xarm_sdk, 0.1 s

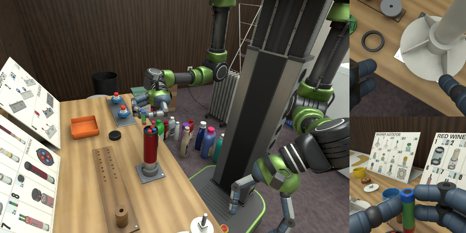R 533 -93 250, 89 45 -11, 45 -89 2, 9, tips 0 -13 128, 12 14 130, -12 13 130. L 510 290 170, 52 8 -85, 16 -99 0, 69, tips 0 44 146, 12 -43 147, -12 -43 147. Base. Camera 826 335 573, -61 -60 -52, -74 67 8
right.set_servo_cartesian([533.1, -92.7, 250.3, 168.9, -83.7, 38.1])
right.set_gripper_position(62)
right.move_thumb(0.0, -13.0, 128.2)
right.move_index(11.5, 13.9, 130.0)
right.move_middle(-11.5, 12.5, 130.2)
left.set_servo_cartesian([510.3, 289.8, 169.8, -180.0, -31.9, 9.0])
left.set_gripper_position(468)
left.move_thumb(0.0, 44.0, 145.7)
left.move_index(11.5, -42.6, 146.7)
left.move_middle(-11.5, -42.6, 146.7)
base.move(0.0, 0.0, 0.0)

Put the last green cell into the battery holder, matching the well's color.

right.set_servo_cartesian([520.2, -86.6, 243.8, 90.8, -86.0, 118.9])
right.set_gripper_position(0)
right.move_thumb(0.0, -7.2, 125.3)
right.move_index(11.5, 9.3, 128.0)
right.move_middle(-11.5, 6.9, 127.8)
left.set_servo_cartesian([510.5, 289.8, 169.6, -180.0, -31.8, 9.0])
left.set_gripper_position(472)
left.move_thumb(0.0, 44.3, 145.7)
left.move_index(11.5, -42.9, 146.7)
left.move_middle(-11.5, -42.9, 146.7)
